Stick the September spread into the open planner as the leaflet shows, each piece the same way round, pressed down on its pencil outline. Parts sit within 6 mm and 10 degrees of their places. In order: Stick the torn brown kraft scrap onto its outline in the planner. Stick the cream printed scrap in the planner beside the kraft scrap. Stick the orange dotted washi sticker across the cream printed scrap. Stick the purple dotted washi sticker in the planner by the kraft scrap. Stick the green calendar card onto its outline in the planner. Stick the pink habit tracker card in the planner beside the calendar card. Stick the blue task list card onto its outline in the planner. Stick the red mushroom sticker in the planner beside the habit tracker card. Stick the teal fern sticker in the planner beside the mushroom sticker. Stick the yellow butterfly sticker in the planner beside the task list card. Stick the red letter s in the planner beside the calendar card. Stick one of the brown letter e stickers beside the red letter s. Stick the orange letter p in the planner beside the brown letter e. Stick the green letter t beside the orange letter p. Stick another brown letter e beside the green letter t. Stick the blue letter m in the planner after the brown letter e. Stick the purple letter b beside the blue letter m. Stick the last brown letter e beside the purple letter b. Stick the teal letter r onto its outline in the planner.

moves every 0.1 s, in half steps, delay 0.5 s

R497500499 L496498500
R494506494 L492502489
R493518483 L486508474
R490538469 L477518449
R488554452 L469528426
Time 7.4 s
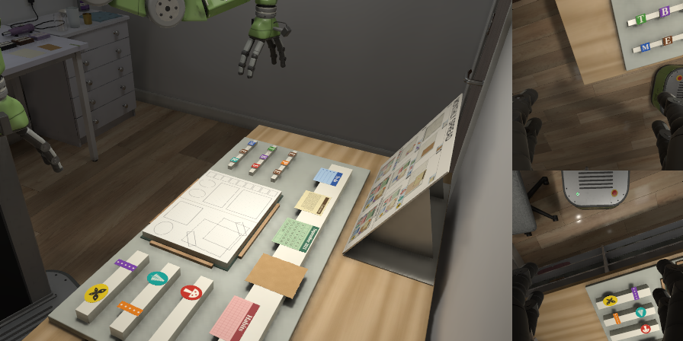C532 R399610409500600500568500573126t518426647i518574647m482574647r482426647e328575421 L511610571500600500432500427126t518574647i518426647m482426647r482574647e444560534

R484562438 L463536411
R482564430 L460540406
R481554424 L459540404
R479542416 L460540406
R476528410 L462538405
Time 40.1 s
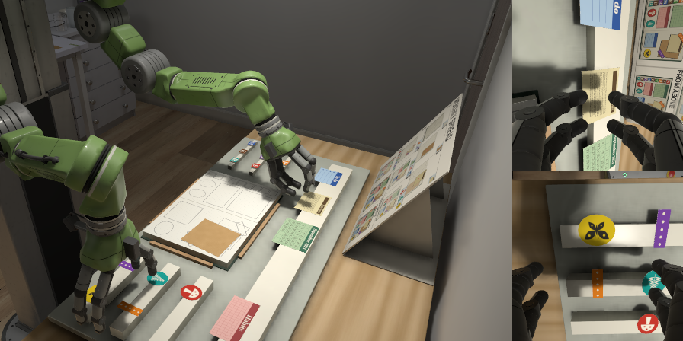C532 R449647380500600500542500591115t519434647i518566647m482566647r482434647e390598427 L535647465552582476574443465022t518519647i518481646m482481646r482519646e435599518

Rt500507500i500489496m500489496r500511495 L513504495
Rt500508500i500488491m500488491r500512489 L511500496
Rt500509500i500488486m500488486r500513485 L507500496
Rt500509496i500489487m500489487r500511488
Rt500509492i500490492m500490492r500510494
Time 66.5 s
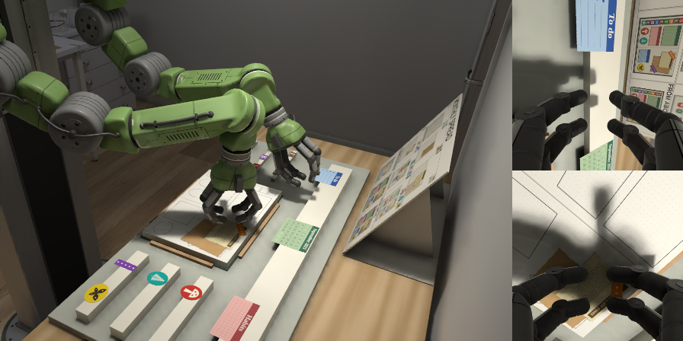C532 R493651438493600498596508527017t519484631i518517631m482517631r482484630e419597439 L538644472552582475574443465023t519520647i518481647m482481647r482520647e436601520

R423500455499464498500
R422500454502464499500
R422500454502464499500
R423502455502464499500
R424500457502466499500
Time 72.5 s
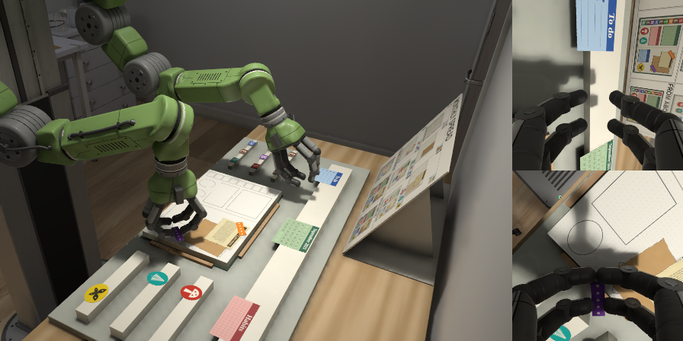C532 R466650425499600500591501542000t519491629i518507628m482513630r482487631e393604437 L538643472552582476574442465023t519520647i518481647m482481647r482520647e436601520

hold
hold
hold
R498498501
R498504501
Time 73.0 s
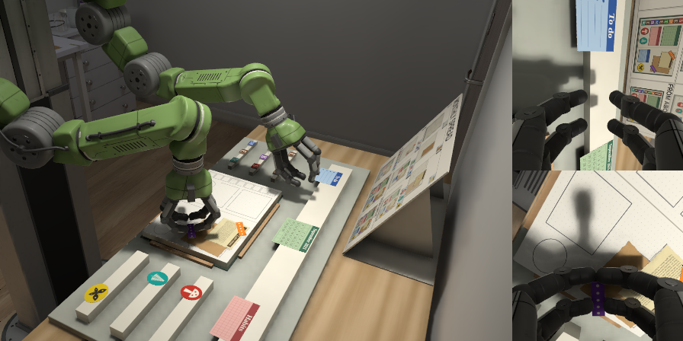C532 R473652431499600500597501523000t519491629i518507628m482513630r482487631e398605437 L538643472552582476574442465023t519520647i518481647m482481647r482520647e436601520

R497512499
R496518497
R496520497499502498500
R497516499
R496508502
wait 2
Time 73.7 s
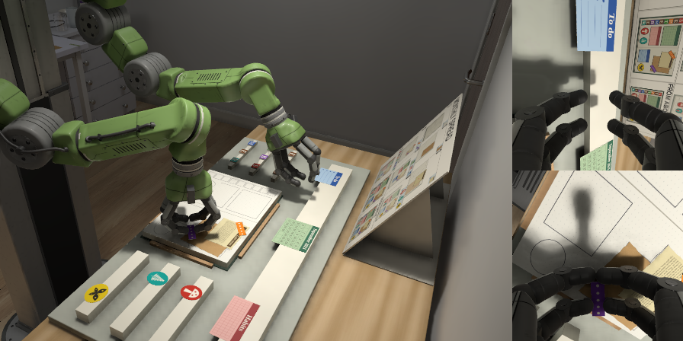C532 R473654431500600500597500523000t519491629i518507628m482513630r482487631e398606437 L538643472552582476574442465023t519520647i518481647m482481647r482520647e436601520

hold
Rt500499500i500501501r500505498
Rt500497501i500504502m500498499r500502499
Rt500494501i500508502m500502500r500498499
Rt500494501i500509502m500503500r500497500
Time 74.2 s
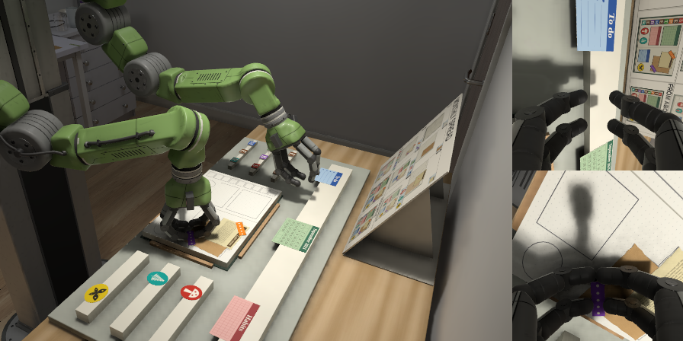C532 R473657431500600500598500522000t519491629i518507628m482513630r482487631e396607437 L538643472552582476574442465023t519520647i518481647m482481647r482520647e436601520

Rr500496500
hold
Rr500499500
hold
R499498498
R499494498
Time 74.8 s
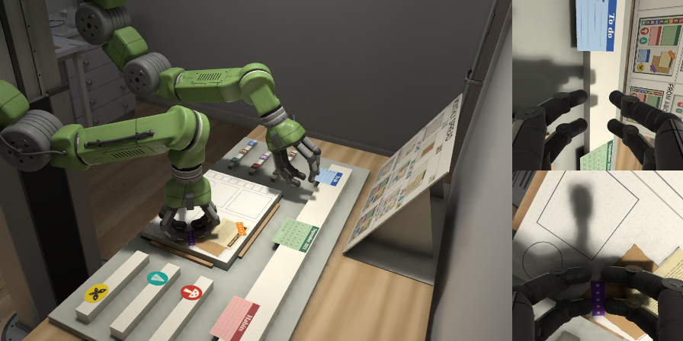C532 R473657431501600500598500522010t519486630i518513630m482514630r482486630e396607437 L538643472552582476574442465023t519520647i518481647m482481647r482520647e436601520

R498492501
R496490502
R493492499498500505500
R484496500497500515500
R484502500497500515500
R491508500498500508500
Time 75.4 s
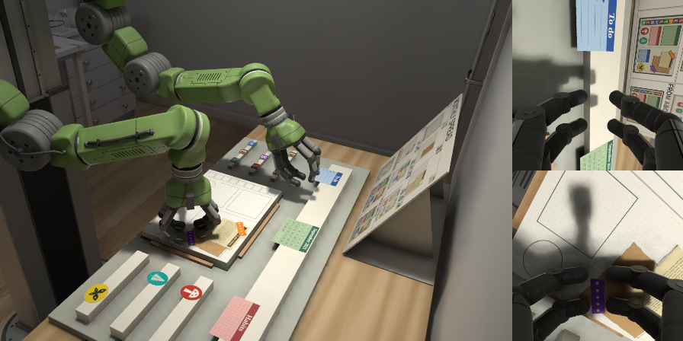C532 R473656430501600500598499522016t519484630i518516631m482516630r482484631e397607437 L538643472552582476574442465023t519520647i518481647m482481647r482520647e436601520

R496510500
R497508499
R498504501
hold
Rm500501501
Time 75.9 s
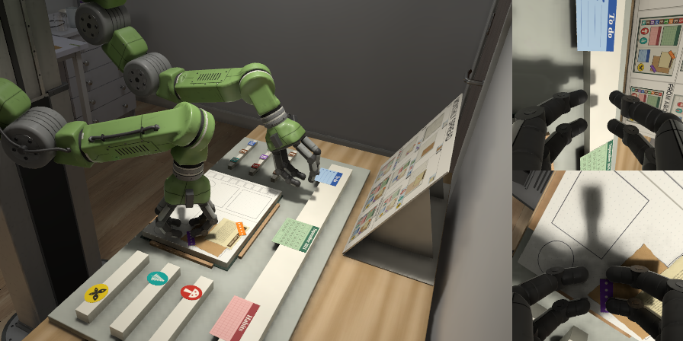C532 R470656430492600498597508522016t519484630i518516631m482516630r482484631e399605437 L538643472552582476574442465023t519520647i518481647m482481647r482520647e436601520

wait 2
R497484499501498502500m500501502
R497464499501496502500i500500501m500502502
R502450495499492503500m500501500
R503450489499484503500m500500499
R508462482498476505500
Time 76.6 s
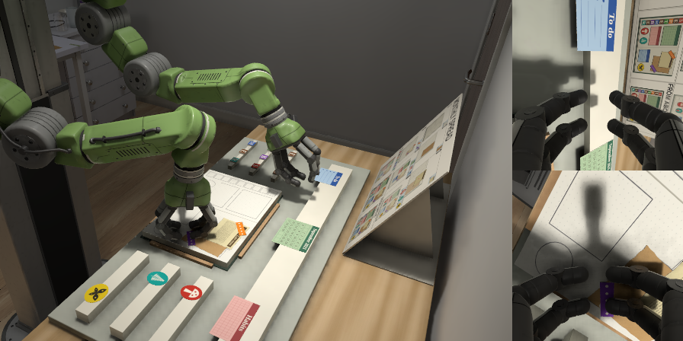C532 R470657430492600498597508522016t519484630i518516630m482515630r482484631e399605438 L538643472552582476574442465023t519520647i518481647m482481647r482520647e436601520

R508480477497470506500
R511492474497464506500
R512496473497462506500 L498500496
R511496474495464507500 L491498484
R509498475495464507500 L483498468
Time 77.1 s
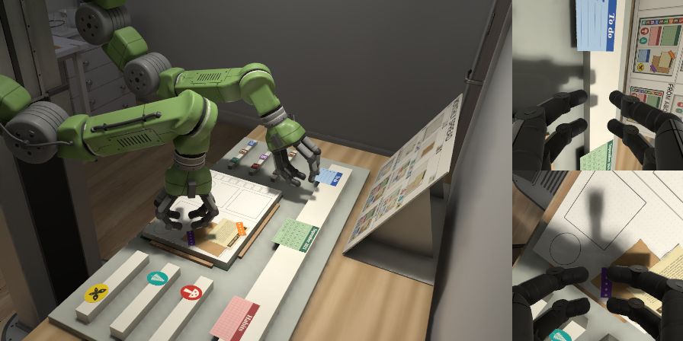C532 R471648429491600497595509529016t519484630i518516631m482517631r482484631e401601437 L538643472552582476574442465023t519520647i518481647m482481647r482520647e436601520

R511496474494462506500 L470498446
R511496474494462506500 L462498425
R508498473493464504500 L458498414
R510498472493464504500 L456498410
R511498474493462504500 L457498412
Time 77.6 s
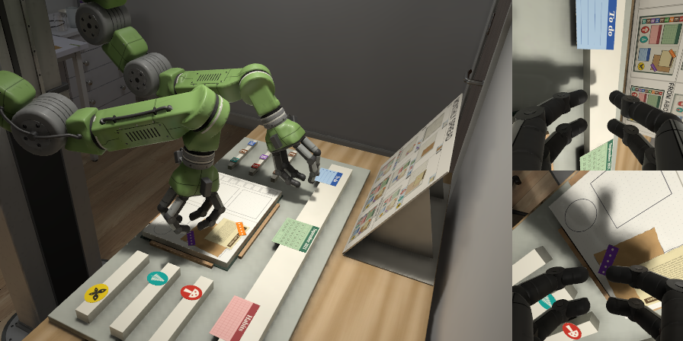C532 R474646423487599491583516554016t519484630i518516631m482516630r482484631e406596436 L538644471552582476574443465023t519520647i518481647m482481647r482520647e436601519

R509498475493462504500 L459498417
R509498475492464502500 L467498436
R509498475492464502500 L477498458
R509496475492464502500 L487498480
R509496475492462502500
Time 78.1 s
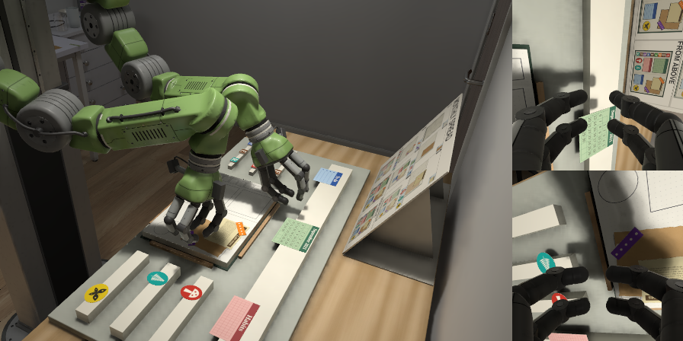C532 R477645414486597480556524579016t519484630i518516631m482516630r482484631e409594435 L528644451552582476574442465023t519520647i518481647m482481647r482520647e435601514

R509496475491462500500
R509498475491464500500
R509498475493464499500
R509498475493462499500
R509498475492462498500
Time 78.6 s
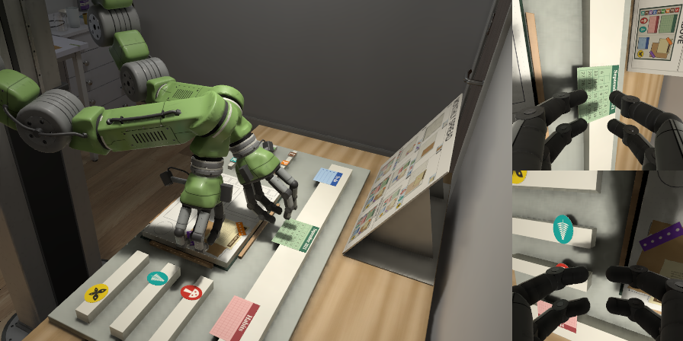C532 R480645407492595470525531592016t519484630i518516631m482516630r482484631e409594435 L521644436552582476574442465023t519520647i518481647m482481647r482520647e436600508

R508498473492464498500
R506498474492464498500
R509496475491462496500
R509498475491464496500
R508496473493464495500
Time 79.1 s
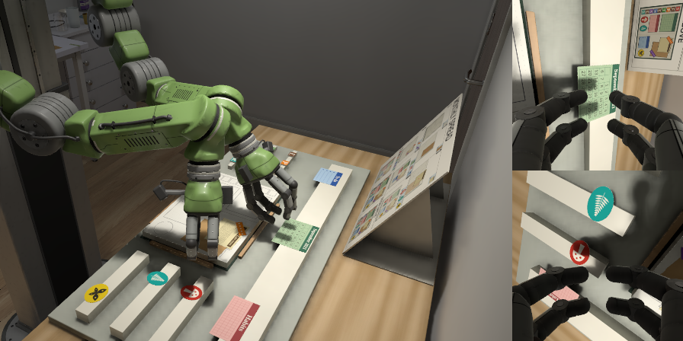C532 R484645400503593463492537592016t519484630i518516631m482516630r482484631e406596435 L521643436552582476574442465023t519520647i518481647m482481647r482520647e436600508

R508498473493462495500
R508498473493462495500
R508498473493464495500
R508498473494464494500
R508496473494462494500
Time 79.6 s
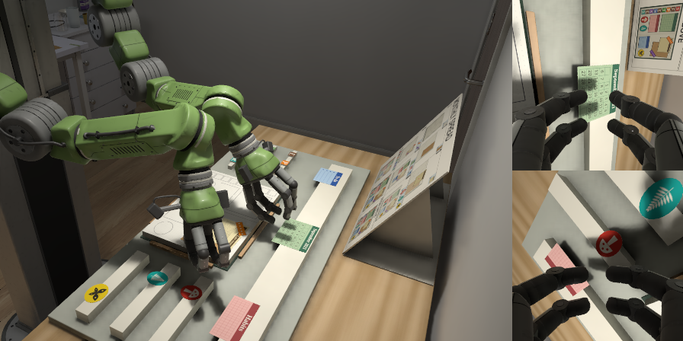C532 R487644392519590460463544581016t519484630i518516631m482516630r482484631e401599434 L521643436552582476574442465023t519520647i518481647m482481647r482520647e436600508

R508498473494462494500
R508498473495464491500
R509496475495466491500
R506496481497474495500
R502498487498482496500
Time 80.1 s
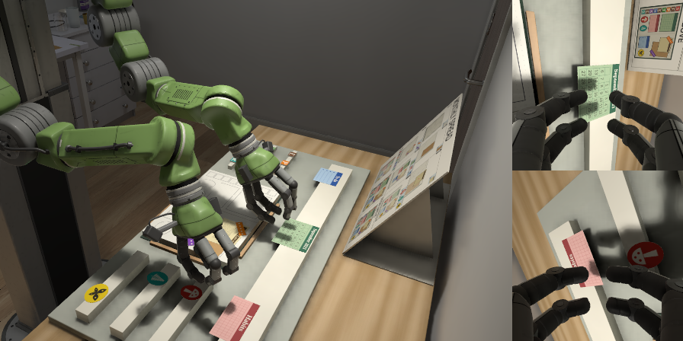C532 R490644385534587463441550564016t519484630i518516631m482516630r482484631e396601432 L521643436552582476574442465023t519520647i518481647m482481647r482520647e436600508

R501498493498490496500
hold
hold
hold
R498498501t500498503i500502502m500502503r500498503
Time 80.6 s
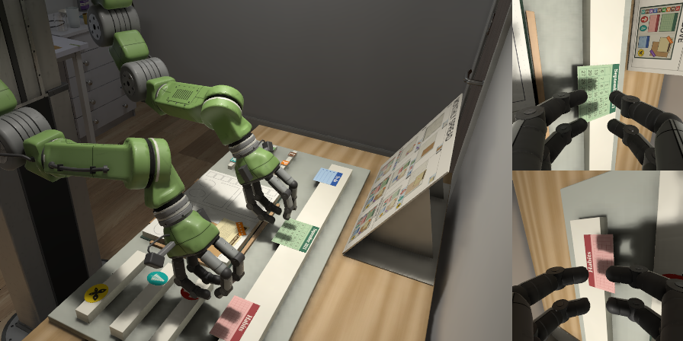C532 R493643378550583474427556538016t519484630i518516631m482516630r482484631e394602429 L521643436552582476574442465023t519520647i518481647m482481647r482520647e436600508

Rt500486512i500514511m500514512r500486512
Rt500467517i500535517m500535518r500465518
Rt500454514i500548514m500547514r500452514
Rt500459506i500544505m500544505r500456505
Rt500472499i500528498m500528498r500472498
Ri500513498
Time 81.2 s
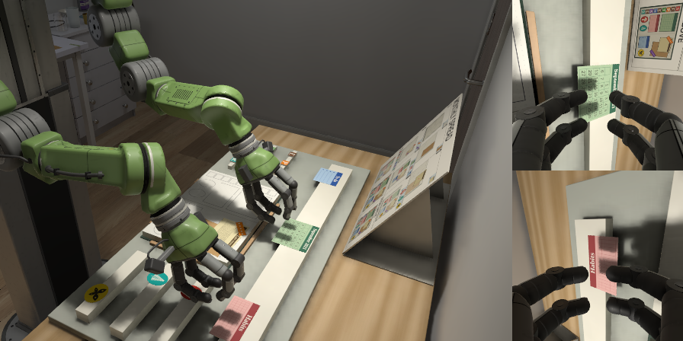C532 R494643377552582476426558534018t519483632i518517632m482517632r482483632e394602429 L521643436552582476574442465023t519520647i518481647m482481647r482520647e436600508

Ri500508498m500509498
Ri500509497m500510497
Ri500508497m500508497r500501500
Rt500511500i500499498m500499498r500506500 L498508501
Rt500513500i500493498m500494498r500512500 L499520503500502500500
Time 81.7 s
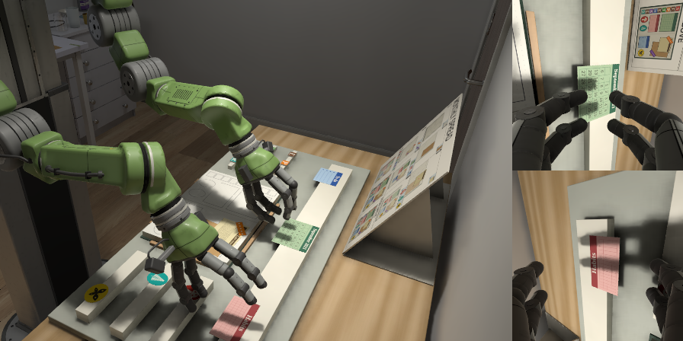C532 R494643377553581476426558534122t519429648i518567648m482567649r482429647e394602429 L521643436552582476574442465023t519520647i518481647m482481647r482520647e436600508

Rt500512500i500492498m500493498r500511500 L499530503
Rt500508500i500491499m500491499r500511500 L501534502
Rt500506500i500489500m500490500r500511500 L502534499500500500500
Rt500505500i500488500m500489500r500511500 L504530498
Rt500505500i500488500m500489500r500511500 L507520496
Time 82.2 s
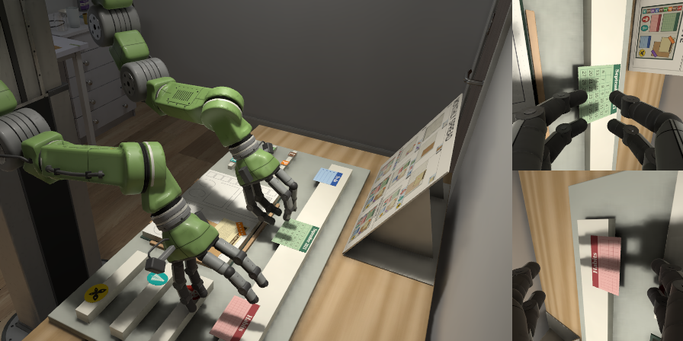C532 R494643377553582476426558534119t519432647i518567648m482567648r482430647e394602429 L521645436552582476574443465023t519520647i518481647m482481647r482520647e436600508

Rt500506500i500488500m500489500r500511500 L511512496
Rt500507500i500488500m500489500r500511500 L513506495
Rt500508500i500488500m500489500r500511500 L515500494
Rt500508500i500488500m500488500r500512500 L510498497
Rt500508500i500488500m500488500r500512500 L504498498
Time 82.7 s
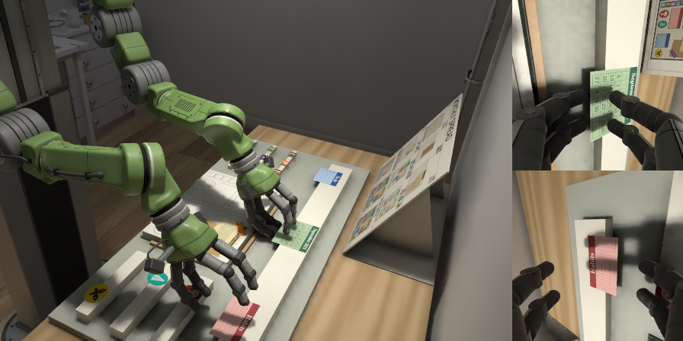C532 R494643377552582476426557535090t519445647i518551647m482552647r482448647e394602429 L522654435552582476574443465023t519520647i518481647m482481647r482520647e437602507

Rt500508500i500488500m500488500r500512500
Rt500510500i500488500m500488500r500513500
Rt500512500i500495500m500489500r500511500
Rt500512500i500495500m500494500r500506500
Rt500513500i500496500m500495500r500504500 L499496503t500495500i500506500m500505500r500494500
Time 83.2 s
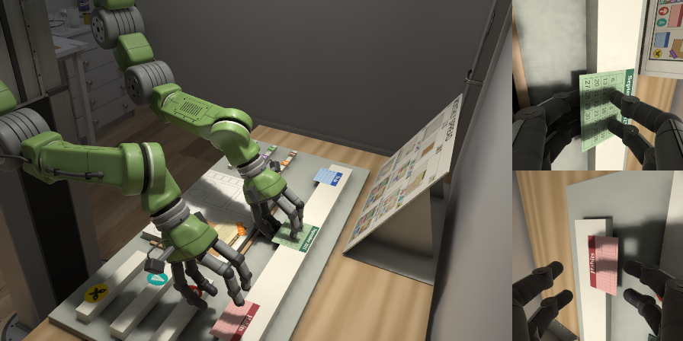C532 R494643377552582476426558535065t519455647i518536647m482538647r482462647e394602429 L526655434552582475574443465023t519520647i518481647m482481647r482520647e440601505

Rt500504499i500493498m500493498r500507498 L499492503
Rt500513495i500478492m500478492r500522492 L496488502t500495500i500506500m500505500
Rt500504500i500499500m500500499r500500499 L495486503t500495500i500502500m500501500r500494500
Rt500511497i500490496m500490496r500510496 L495484503t500495500m500499500r500494500
Rt500498502i500511504m500511504r500488504 L496480502t500495500i500499500r500494500
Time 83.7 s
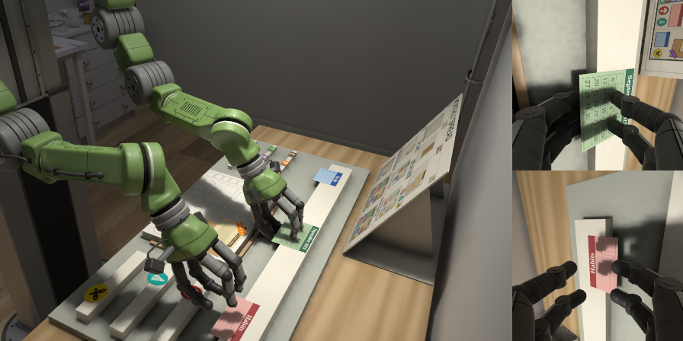C532 R494643377552582476426558535035t519472647i518523647m482522647r482479647e394602429 L526655434552582475574443465023t519520647i518481647m482481647r482520647e440601505

L500476500t500495500r500494500
L504472500t500495500r500494500
L508472498t500495500
L513472495t500499499i500505498m500504499r500496498
Rm500501500 L519474492t500496497i500511496m500510496r500492495
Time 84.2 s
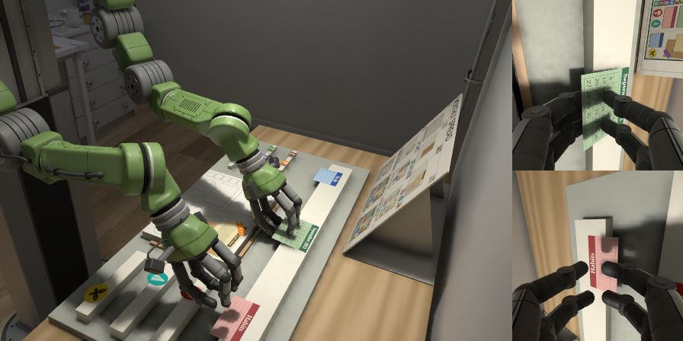C532 R494643377552582476426558535010t519484645i518511643m482511643r482489643e394602429 L525652434552582475574443465009t519511647i518486647m482484647r482511647e439601506

L520474491t500493495i500516493m500515494r500487492
L513472495i500514494m500514494
L502468504501500502500i500511495m500510496r500490495
L485470519502500504500i500510496
L468480538504500507500i500509496
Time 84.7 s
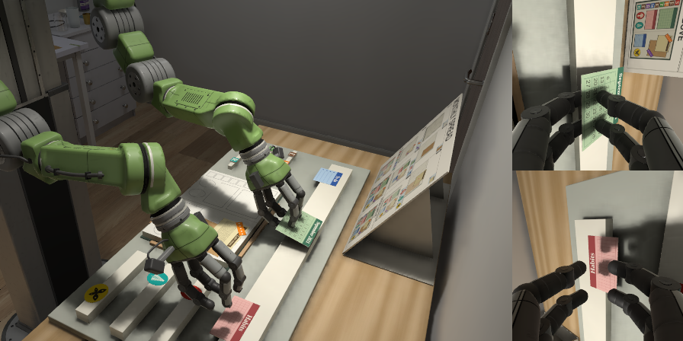C532 R494643377552582476426558535023t519480646i518519647m482519647r482480647e394602429 L528645433552582475574443465003t519506646i518487647m482484647r482504646e441599504

L453490555507500512500
L443494570509498516500
L439496576510498518500
L438498575510500518500
L446502564507500517500
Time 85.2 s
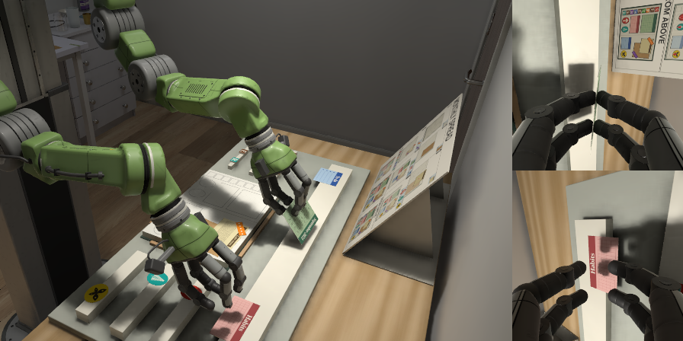C532 R494643377552582476426557535023t519480646i518519647m482520647r482480647e394602429 L528638435550583476575445464000t519504645i518492645m482489645r482502644e443596503

L459508550507500512500
L474516532
L488526516502500504500
L496524505
L496510502501498502500
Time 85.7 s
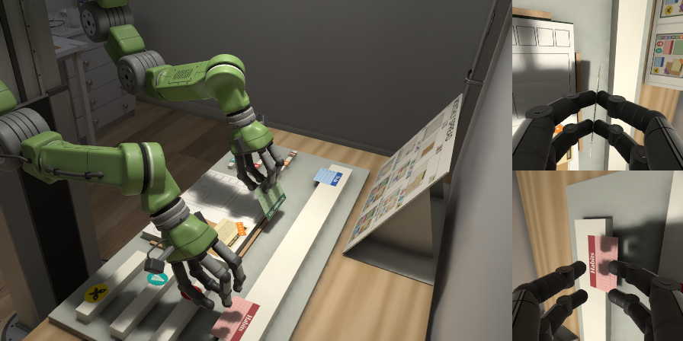C532 R494643377552582476426558535023t519480646i518519647m482520647r482480647e394602429 L512637453538591482582458461000t519504645i518492645m482489645r482502644e434598513

hold
L498500501
L498500501
Lt500504499i500501500m500501500r500503500
Lt500506501i500501500m500501500r500504501
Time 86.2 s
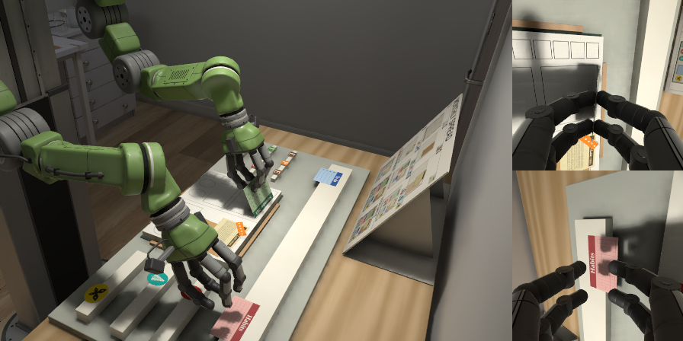C532 R494643377552582476426557535023t519480646i518519647m482520647r482480647e394602429 L508642458534593484584462460000t519504645i518492645m482489645r482502644e429599518

Lt500507502i500500501r500506503
Lt500510503i500499500m500501500r500506503
Lr500506502
Lt500507501i500500499r500505501
Lt500507501r500504501
Lt500507501m500499500r500505501
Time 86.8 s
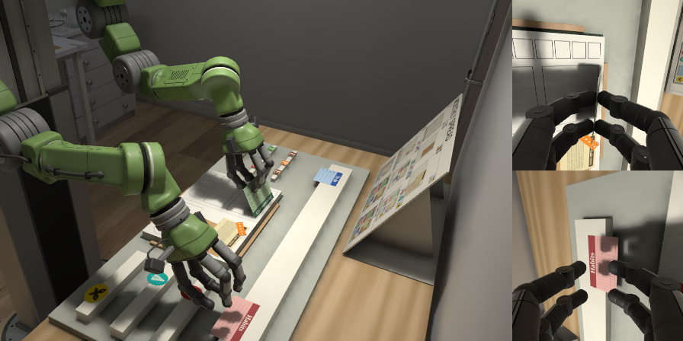C532 R494643377552582476426558535023t519480646i518519647m482520647r482480647e394602429 L508642458534593484584463461000t519508644i518492645m482489645r482504645e430599518

Lt500507501r500505501
Lt500507500
Lt500506500r500504501
Lt500506500r500504501
Lt500507500r500504500
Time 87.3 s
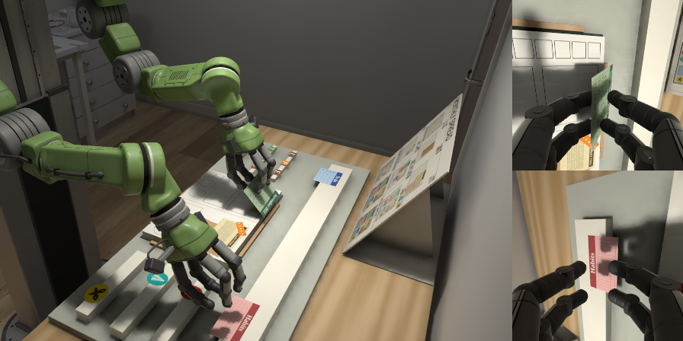C532 R494643377552582476426558535023t519480646i518519647m482520647r482480647e394602429 L508642458534593485584463461011t519519647i518492644m482490645r482512648e430599518

L496498502501502502500t500518498r500512500
L495498503503502505500r500512500
L489500506504500511500r500513501
L486504508508500519500r500514500
L482512510512500523500t500501500r500514499
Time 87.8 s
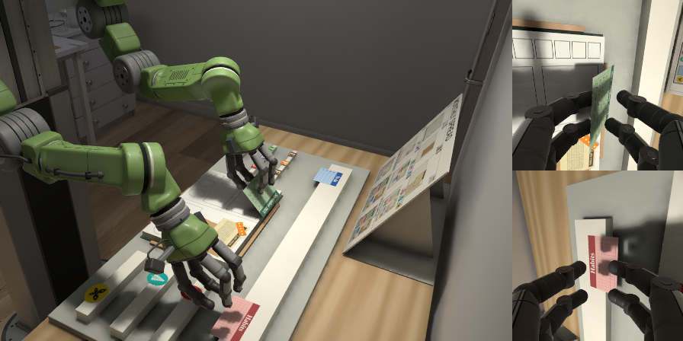C532 R494643377552582476426558535023t519480646i518519647m482520647r482480647e394602429 L508642458534593485584463461020t519528648i518492644m482489645r482517649e430599518

L479518511513500525500r500513498
L481522511512500526500r500510499
L482524510512500526500r500506499
L484522509511500524500
L488518507507500517500
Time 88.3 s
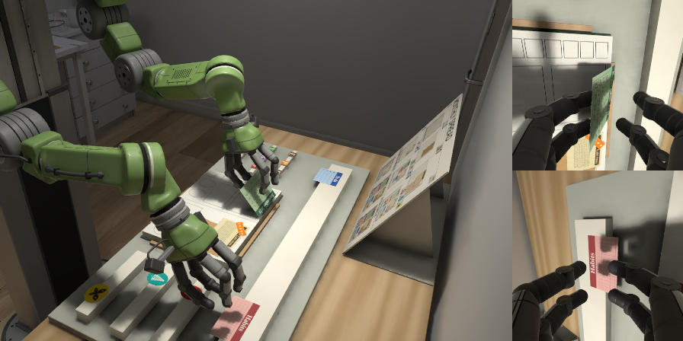C532 R494643377552582476426558535023t519480646i518519647m482520647r482480647e394602429 L506642459526596487587471459039t519547646i518492644m482489645r482532650e432597516

L493512504506500511500
hold
hold
hold
L498500501501500502500
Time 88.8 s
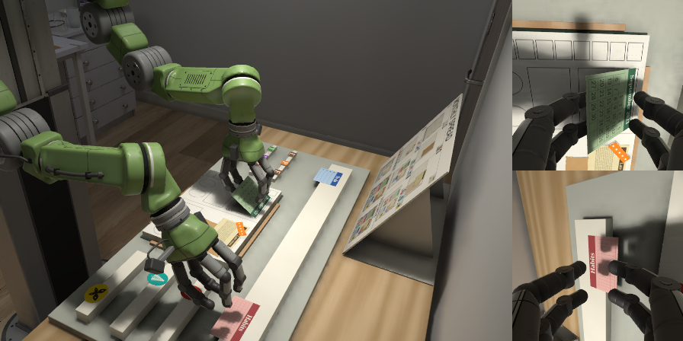C532 R494643377552582476426558535023t519480646i518519647m482520647r482480647e394602429 L501648462503600498590496457039t519547646i518492644m482489645r482546648e439594511

hold
L500502500500502504500
L501504502501502506500
L501504502
L498504501501500502500
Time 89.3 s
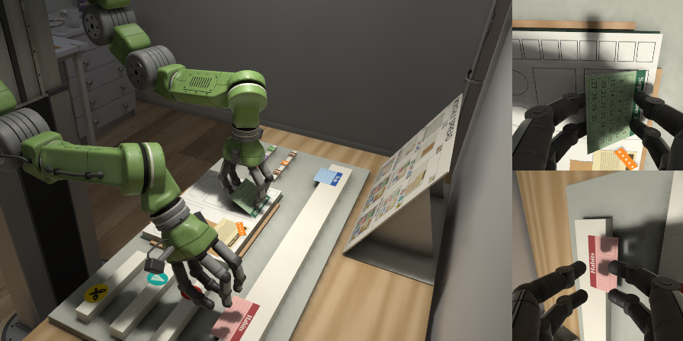C532 R494643377552582476426558535023t519480646i518519647m482520647r482480647e394602429 L500650462498600501590502457039t519547646i518492644m482489645r482547648e440593510

L496508502501500502500
L496512502r500499501
hold
Lr500496502
Lr500494502
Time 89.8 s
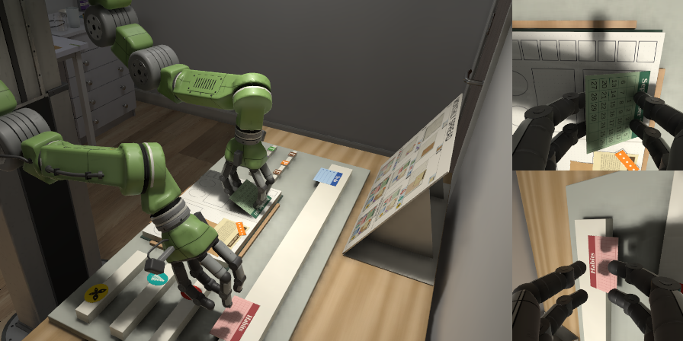C532 R494643377552582476426557535023t519480646i518519647m482520647r482480647e394602429 L500651462495600502590506456039t519547646i518492644m482489645r482547648e442592509

Lr500491502
Li500490500m500490502r500489501
Li500491499m500487502r500488500
Li500492498m500487501r500487499
Li500492498m500487501
Li500492498m500487500r500490499
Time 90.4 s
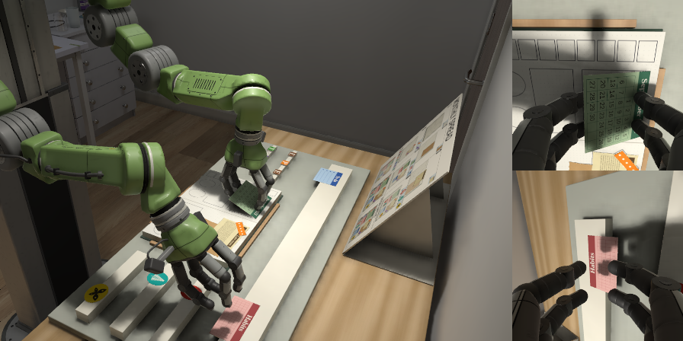C532 R494643377552582476426558535023t519480646i518519647m482520647r482480647e394602429 L500652462495600501590505456041t519547646i518490645m482489645r482549648e442593509

Li500490499m500487500r500494499
Li500486501r500499500
Li500482503r500505502
Li500482502r500507502
Li500482500r500509501
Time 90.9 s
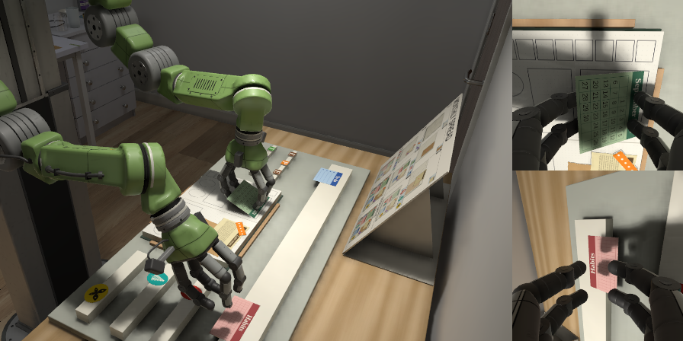C532 R494643377552582476426558535023t519480646i518519647m482520647r482480647e394602429 L500652462495600501590505456051t519547646i518480643m482474647r482543648e442593509

Li500493500r500511500
Li500503500r500514499
Li500509500r500515499
Li500509500
L498496501r500501499
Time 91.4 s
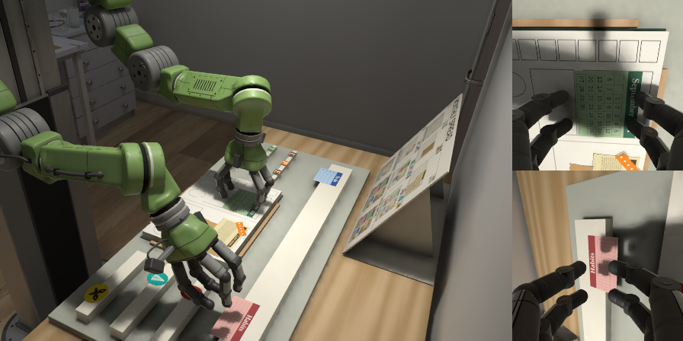C532 R494643377552582476426558535023t519480646i518519647m482520647r482480647e394602429 L500652462495600502590506456072t519547646i518459645m482463647r482543648e442593509

L500490500499500498500r500491499
L502490499496500493500t500501500i500501501r500489500
L504494498497498490500
L504496498496498489500t500502500
L504500498494498489500i500500501
